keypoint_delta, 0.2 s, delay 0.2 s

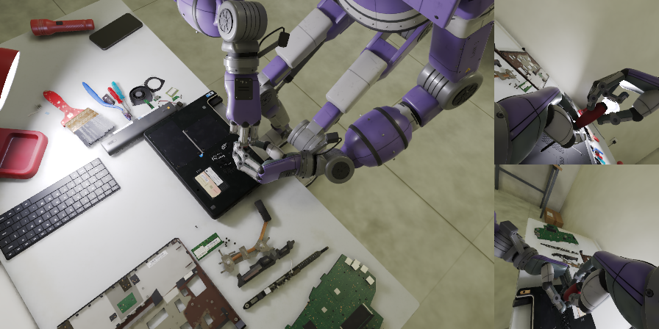R 46 630 399, 0 100 -4, 6 -4 -100, 12, tips 15 35 123, 23 63 125, 5 61 124, -10 43 56. L 38 681 398, -80 2 60, 60 5 80, 9, tips 16 -30 125, 21 -54 125, 4 -54 125, -10 -34 99. Base. Camera 788, 7 89 45, 100 -8 0

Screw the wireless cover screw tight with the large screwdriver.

R502503499514499480479500520t505529487i498482494m501487494r500500500 L500500500496500497502501504t500500499i501499500m500501499r502500501 B500500500
